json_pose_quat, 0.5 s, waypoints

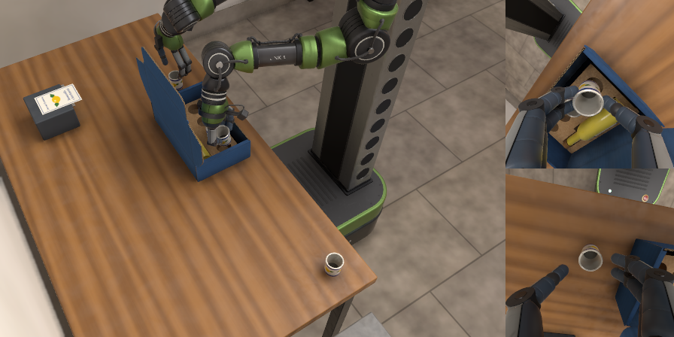R 445 -230 80, 0 0 -100, -26 97 0, 61, tips 0 -40 146, 12 39 146, -12 38 146. L 457 84 92, -19 -11 -98, 77 60 -22, 31, tips 0 24 145, 12 -24 146, -12 -25 146. Base. Camera 857 865 1099, -32 -51 -80, -85 53 1
{"right": {"position": [0.445, -0.230, 0.080], "rotation": [0.000, -0.132, 0.991, -0.001], "gripper": 0.061, "thumb": [0.000, -0.040, 0.146], "index": [0.012, 0.039, 0.146], "middle": [-0.012, 0.038, 0.146]}, "left": {"position": [0.457, 0.084, 0.092], "rotation": [0.064, -0.436, -0.893, 0.090], "gripper": 0.031, "thumb": [0.000, 0.024, 0.145], "index": [0.012, -0.024, 0.146], "middle": [-0.012, -0.025, 0.146]}, "base": [0.000, 0.000, 0.000]}

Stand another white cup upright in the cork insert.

{"right": {"position": [0.445, -0.230, 0.047], "rotation": [-0.002, -0.132, 0.991, 0.002], "gripper": 0.062, "middle": [-0.012, 0.039, 0.146]}, "left": {"position": [0.460, 0.085, 0.068], "rotation": [0.058, -0.436, -0.894, 0.086], "gripper": 0.017, "thumb": [0.000, 0.005, 0.138], "index": [0.012, -0.006, 0.140], "middle": [-0.012, -0.007, 0.141]}}
